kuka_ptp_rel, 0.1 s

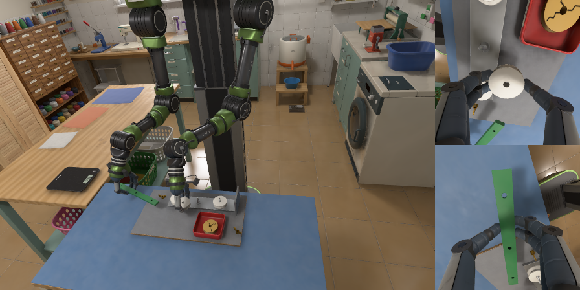R joints 12 -4 101 -7 -60 -169, 487 -315 929, -4 2 -100, -93 36 5, 17, tips 0 -17 144, 12 17 146, -12 17 145. L joints -34 15 78 -27 -63 -135, 545 -45 932, -1 -1 -100, 100 9 -1, 46, tips 0 32 145, 12 -32 146, -12 -32 146. Torso joints 785. Base. Camera 1195 307 1710, -78 -21 -58, -18 98 -11

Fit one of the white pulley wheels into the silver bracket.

R: PTP_REL {A1 0.01, A2 0.07, A3 -0.11, A4 0.01, A5 0.02, A6 -0.01}
R: GRIP(2.6)
L: PTP_REL {A1 0.18, A2 -1.90, A3 1.95, A4 0.11, A5 0.01, A6 -0.21}
L: GRIP(31.4)
